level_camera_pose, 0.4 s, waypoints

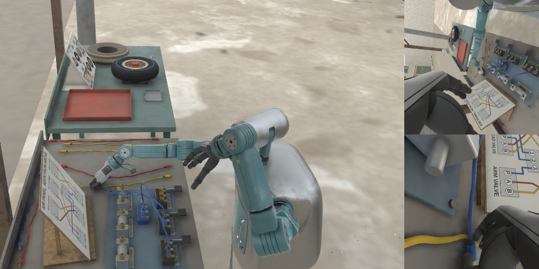R -408 1313 1786, -47 83 28, -52 -1 -85, 13, tips 17 27 106, 18 65 106, 6 43 74. L 21 761 1114, -57 81 -13, 14 -6 -99, 96, tips 15 12 123, 21 -106 124, 4 -106 125. Base. Camera 2153, 3 49 87, 100 -7 0
R398828697453583528448499415013t500500500i500500500m500500500 L505690529443581487514494401096t500500500i500500500m500500500 B500500500

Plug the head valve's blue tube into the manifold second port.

R398829697453584529447500415006t501505500i500497502
